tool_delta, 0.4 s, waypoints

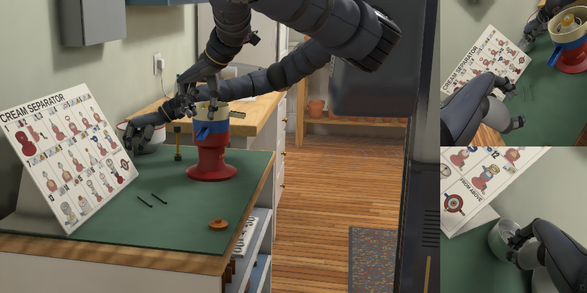R -265 464 1606, -34 94 -4, -93 -34 -13, 0, tips 15 40 124, 24 55 125, 7 55 125, -10 40 58, -21 39 53. L -45 269 1241, 0 100 0, 79 0 -61, 39, tips 15 -19 124, 23 -74 125, 6 -74 125, -10 -41 66, -21 -40 59. Base. Camera 517, 0 27 96, 100 0 0

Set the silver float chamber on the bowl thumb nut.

R501507468500501501500t502516494i499492497m499491496r500501499l500501499 L500500500500500500501t500499500i500500500m500500500r500500500l500500500 B500500500
